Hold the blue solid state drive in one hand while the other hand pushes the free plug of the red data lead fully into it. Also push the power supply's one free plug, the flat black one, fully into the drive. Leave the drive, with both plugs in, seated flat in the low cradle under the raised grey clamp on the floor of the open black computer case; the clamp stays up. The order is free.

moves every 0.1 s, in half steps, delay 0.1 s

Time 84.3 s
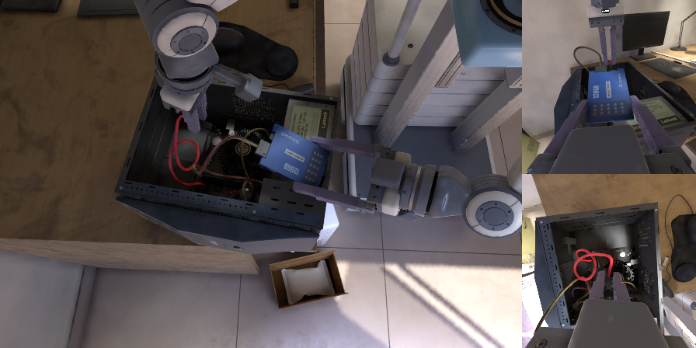C570 R470629321486599506537500593013e536528339 L511629304411531533534499594069e618567314

R560504461 L494520485482496457500
R549508468 L494520487485496459500
R540508473499498498500 L494518487486496462500
R530506480 L495516489487496468500
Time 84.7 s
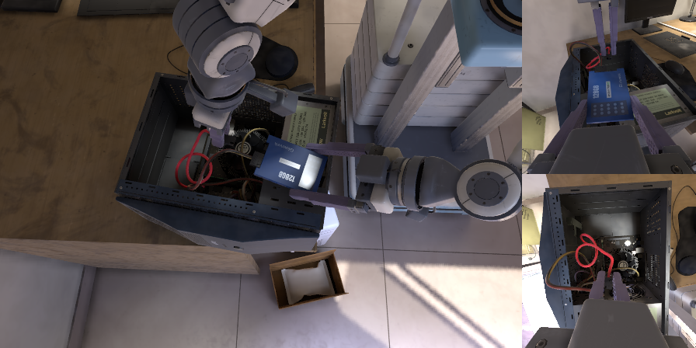C570 R478629315485599505533500595013e542523337 L510632302419551529533500594069e617565317

R523506486 L497512490491496475500
L498508494494498485500
R507502496
hold
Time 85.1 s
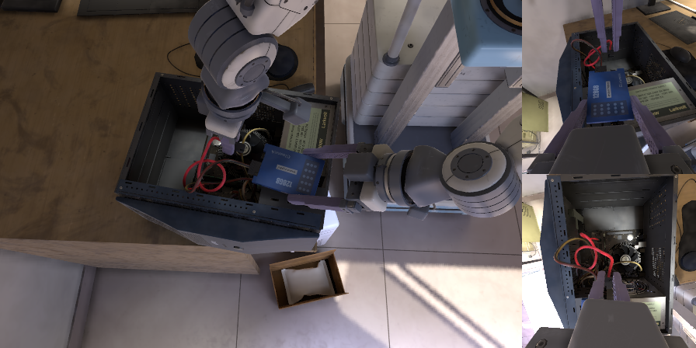C570 R482630312486599505532500595013e544522335 L509634300427564524532500595069e616567318

L500500500
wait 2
R506502498501498502500
R512506497501498504500
R519510495502498506500
